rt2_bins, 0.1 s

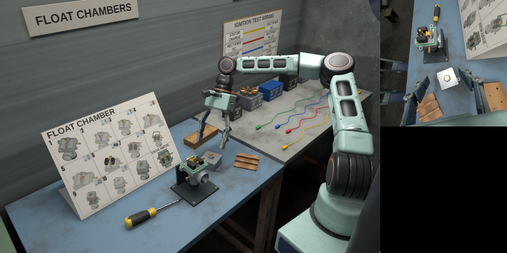R 505 67 115, -19 43 -88, 94 32 -5, 88. Base. Camera -198 622 719, 71 -47 -52, -56 -82 -3

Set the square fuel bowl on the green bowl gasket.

0 128 127 121 130 127 132 93 128 128 128
